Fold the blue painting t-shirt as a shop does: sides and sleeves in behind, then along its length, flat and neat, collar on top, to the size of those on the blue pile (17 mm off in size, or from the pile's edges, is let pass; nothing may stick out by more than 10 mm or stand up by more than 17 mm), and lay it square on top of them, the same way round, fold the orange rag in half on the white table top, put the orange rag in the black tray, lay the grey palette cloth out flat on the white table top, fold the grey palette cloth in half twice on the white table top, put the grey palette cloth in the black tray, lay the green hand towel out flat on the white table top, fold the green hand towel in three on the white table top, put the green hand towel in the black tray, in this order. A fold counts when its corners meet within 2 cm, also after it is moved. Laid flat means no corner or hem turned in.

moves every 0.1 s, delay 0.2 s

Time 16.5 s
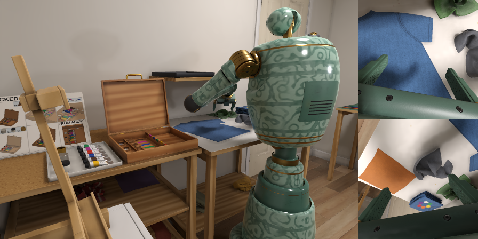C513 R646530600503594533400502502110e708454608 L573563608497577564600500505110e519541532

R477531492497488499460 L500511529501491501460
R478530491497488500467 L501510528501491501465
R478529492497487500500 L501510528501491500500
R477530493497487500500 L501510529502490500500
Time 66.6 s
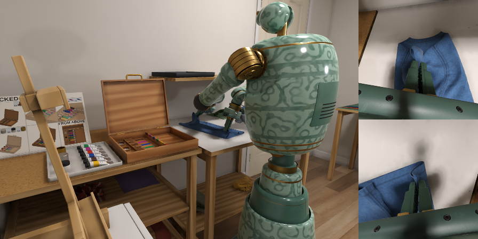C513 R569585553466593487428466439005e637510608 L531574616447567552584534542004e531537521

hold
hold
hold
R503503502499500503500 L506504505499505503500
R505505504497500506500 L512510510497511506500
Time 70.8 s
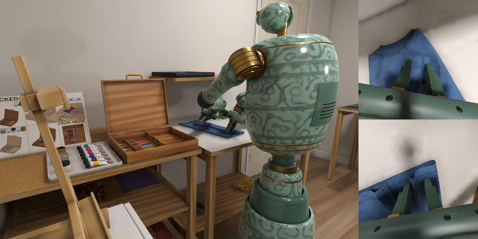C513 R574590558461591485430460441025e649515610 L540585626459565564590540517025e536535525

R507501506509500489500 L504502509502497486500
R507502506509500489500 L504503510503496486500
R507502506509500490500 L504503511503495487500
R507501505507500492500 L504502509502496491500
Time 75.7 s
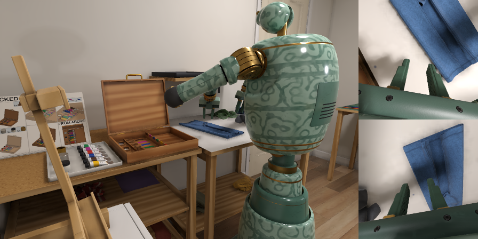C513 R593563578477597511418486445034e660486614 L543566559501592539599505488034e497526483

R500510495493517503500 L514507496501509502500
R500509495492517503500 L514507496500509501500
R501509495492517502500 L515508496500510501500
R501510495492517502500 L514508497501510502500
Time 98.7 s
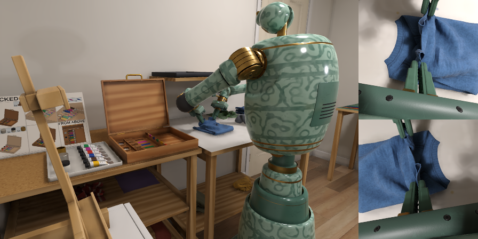C513 R557581611456583464435499576004e649520608 L537581594542583537565501424005e510534502

R500499499
hold
hold
hold
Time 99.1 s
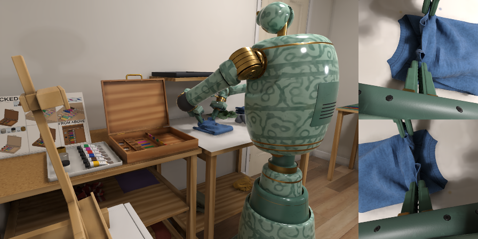C513 R557581612457583464435499576004e647520608 L536581595543583536565500424005e510534503

hold
R498500503499500499500 L498501502499500499500
R496502506497500498500 L496502505498500498500
R494502506497500497500 L494502507497500498500
R495502506497500497500 L494502507497500498500
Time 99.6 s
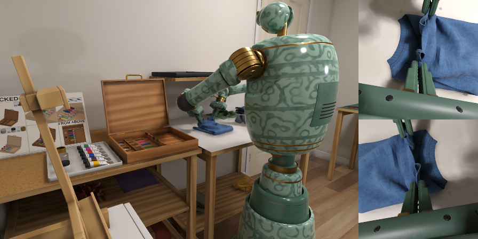C513 R556581613457583464435500576004e646520607 L536582596543583536565499424005e510534504

R495502507497500497500 L494501507497500498500
R495502507497500498500 L495502506497500498500
R494504507498500498500 L494503507497500498500
R494505507498500497500 L493504508498500498500
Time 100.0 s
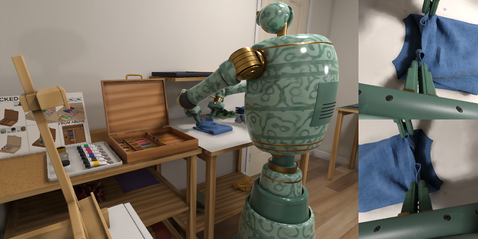C513 R554583615461583459435507576004e638519605 L533583599546583532565493424005e513532509

R494505507498500497500 L494505508498500498500
R495503505498500498500 L494505507498500499500
R497501503 L496502504498500499500
hold
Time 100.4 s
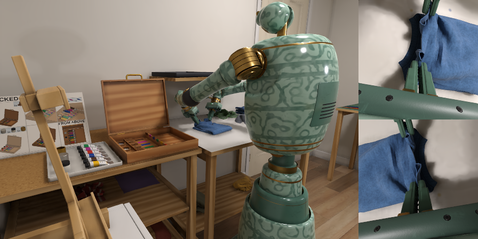C513 R551585619464582456435512575004e625518599 L531585602550582529564488424005e517530516

hold
hold
hold
hold
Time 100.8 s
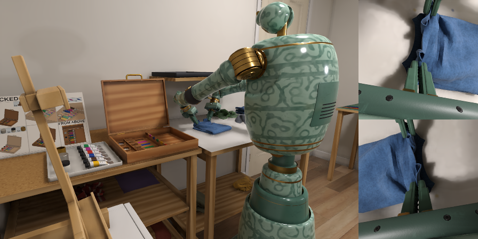C513 R551585619465582455436513575004e618517594 L530585603550582527564486424005e519528519

hold
L500500499
hold
hold
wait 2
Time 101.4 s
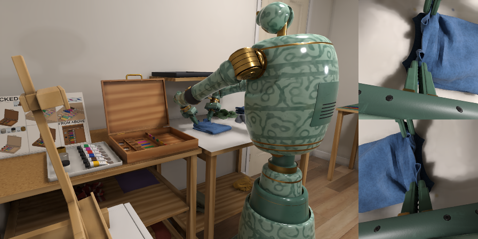C513 R550585620465582456436513575004e617517594 L530586603550582527564486424005e519528519

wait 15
R499501502503500503521 L498500502503500503520
R497502504506500505500 L496502504506500505500
R497502506507500506500 L497502505507500506500
R495501506507500507500 L497502505507500506500
R495501506507500506500 L495501505507500506500
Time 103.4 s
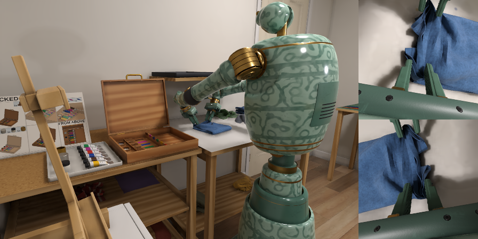C513 R550586620462583459435508576025e623518598 L529586604547583531564491424025e518529517

R495501506507501506500 L494500507507500505500
R494500507507500506500 L494501507507500505500
R494500507506500505500 L494501507507500505500
R494500507506500505500 L494501507507500505500
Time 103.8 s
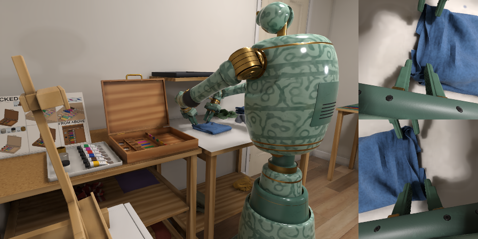C513 R547586623454583468435494576025e630520601 L526587607540583539565505424025e517531514

R494501507506500505500 L494500507506500505500
R494500507506500506500 L495500507506500506500
R495500506506500505500 L495500506506500505500
R497500504504500503500 L497500503504500503500
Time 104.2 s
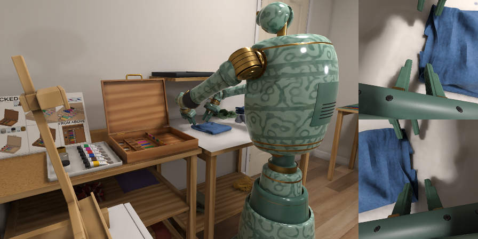C513 R545587626448582475436482575025e631521601 L524587610534582547564517425025e517532513

hold
R500499500
hold
hold
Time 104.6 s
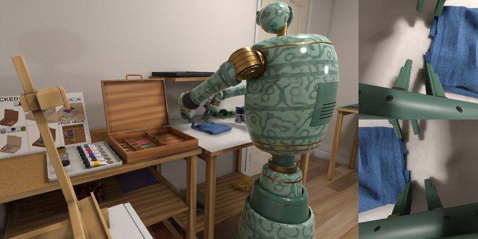C513 R543587628444580479437475574025e632522601 L522587611530580551563524426025e517533512

hold
R503494498500500500540 L501494496500500500540
R506488497500500500540 L501488492500500500540
R507485496500500500540 L502486490500500500540
R508486495500500500527 L503487489500500500525
R512490491499500499500 L504490485498499500500
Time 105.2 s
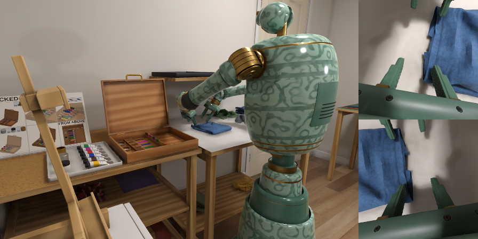C513 R544585628444580479437475574063e636521603 L523585610530580551563524426065e515533510

R517494487498500499500 L507494480497499500500
R519495485498500499500 L509496477496500500500
R519495484498500498500 L510497476496500500500
R518495485498500498500 L509497477496500500500
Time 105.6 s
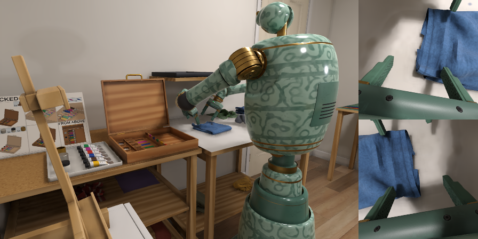C513 R549580624445581479437476574090e645520607 L524581604529582550563523426090e510533504

R518496485497500498500 L508497477496500500500
R519496485497499498500 L509496477496500500500
R518495485498499498500 L509496477496500500500
R518495484498500498500 L509496477496500500500
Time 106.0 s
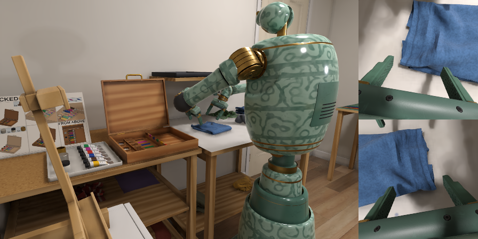C513 R557578618447581477437480575090e655519609 L528580594528584545564519425090e506533497

R517496485497500499500 L508497478496500500500
R511497491498500499500 L506498486497500500500
hold
R500500500 L500500500
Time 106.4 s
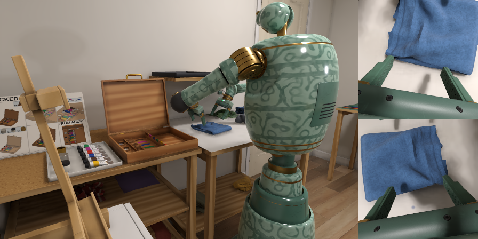C513 R565577611449582474436484575090e663518610 L532578584528587541564515425090e503532491

hold
R501500498500500499480 L501500499499500500480
R504503492502500495500 L508502496496499502500
R506506486504500490500 L515504493493499503500
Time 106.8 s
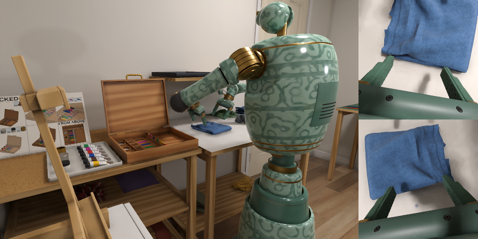C513 R566577611449582473436485576090e664517610 L532578583528587540564514424090e502532490

R508507483505501488500 L518505491491500504500
R508507483505501487500 L518506490490500504500
R509508483504501487500 L518506490490499505500
R508508482504501487500 L518505491491499505500
